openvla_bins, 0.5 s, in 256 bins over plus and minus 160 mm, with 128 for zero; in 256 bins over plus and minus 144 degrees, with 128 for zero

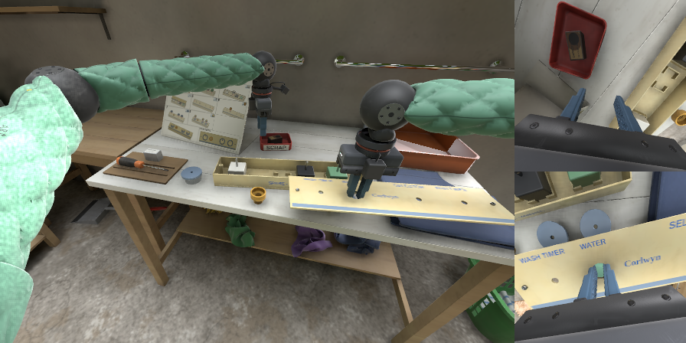R 232 53 492, 1 81 59, 100 5 -8, 13. L 17 -158 771, 0 80 60, 14 59 -79, 52. Base. Camera 439, 0 -81 -59

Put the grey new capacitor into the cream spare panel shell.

128 128 128 128 128 128 70 34 156 91 128 138 135 121 128 128 128
